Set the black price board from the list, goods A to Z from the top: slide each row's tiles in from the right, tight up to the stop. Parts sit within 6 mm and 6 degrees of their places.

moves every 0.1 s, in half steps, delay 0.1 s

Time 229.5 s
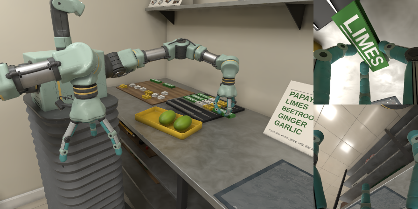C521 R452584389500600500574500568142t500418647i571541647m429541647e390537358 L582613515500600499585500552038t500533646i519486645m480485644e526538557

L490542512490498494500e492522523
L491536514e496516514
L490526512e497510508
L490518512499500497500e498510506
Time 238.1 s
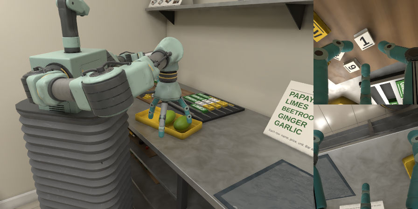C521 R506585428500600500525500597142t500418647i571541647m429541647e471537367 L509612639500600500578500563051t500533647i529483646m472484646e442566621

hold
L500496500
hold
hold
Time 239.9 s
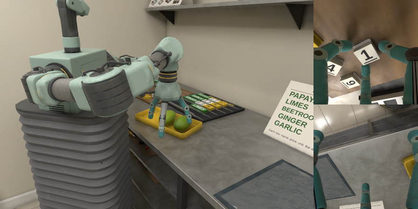C521 R506585428500600500525500597142t500418647i571541647m429541647e471537367 L508625640500600500577500564048t500531647i528484646m473484647e441571621

Lt500498500i498501500m502501500
Lt500497499i497502499m503502499
Lt500493499i492504498m508504498
Lt500490497i488506496m512506496
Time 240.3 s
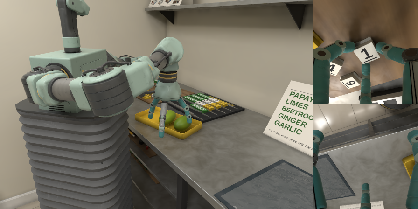C521 R506585428500600500525500597142t500418647i571541647m429541647e471537367 L508625640500600500577500564040t500527646i525486646m476486647e441571620

Lm512507495
L497494497m512507495
L497480497t500494498m513507495
L500464496500502500500
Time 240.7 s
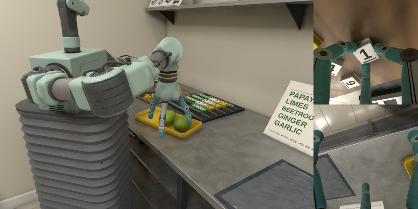C521 R506585428500600500525500597142t500418647i571541647m429541647e471537367 L508625640500600500577500564036t500524646i523488646m476486647e440571621

L510448484500514500500i490502497
L524442467500530500500
L547444439500554500500
L564452418500570500500
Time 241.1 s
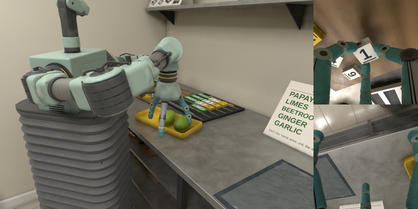C521 R506584428500600500525500597142t500418647i571541647m429541647e471537367 L510618638500600500582500558036t500524646i523488646m476486647e442567621

L579460403500576500500
L583468398500574500500i489501497m512508495
L583474398499568498500
L580478400499560498500
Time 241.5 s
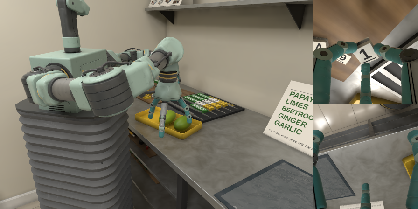C521 R506585428500600500525500597142t500418647i571541647m429541647e471537367 L525610620499600500599501513035t500524646i522488646m476487647e457555619

L568482412497548499500
L552486432497536499500
L528492461
L511494482499508498500
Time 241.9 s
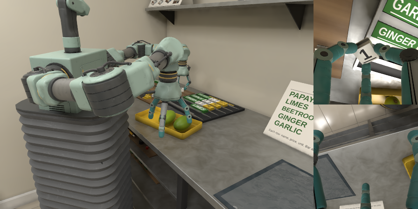C521 R506585427500600500525500597142t500418647i571541647m429541647e471537367 L537608606499600500599501484035t500524646i522488646m476487647e468545615

L498496496t500497499i494499498m509504497
hold
Lm511505496
L497496499m511506496 B501500499
